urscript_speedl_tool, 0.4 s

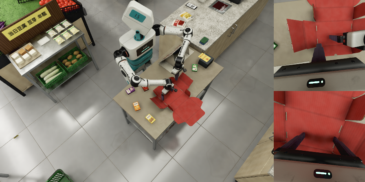R 191 1645 837, 4 100 3, -72 5 -70, 128. L 284 1541 961, 1 99 -14, -71 -9 -70, 0. Base. Camera 1664, -7 88 48, 100 8 0

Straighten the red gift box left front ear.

speedl(in_tool([-0.029, -0.006, -0.004, -0.07, 0.00, 0.09]), a=5) # right
rq_move(0) # right
speedl(in_tool([-0.058, -0.011, -0.009, 0.03, -0.08, 0.06]), a=5) # left
rq_move(254) # left
set_base([0.000, 0.000, 0.000])
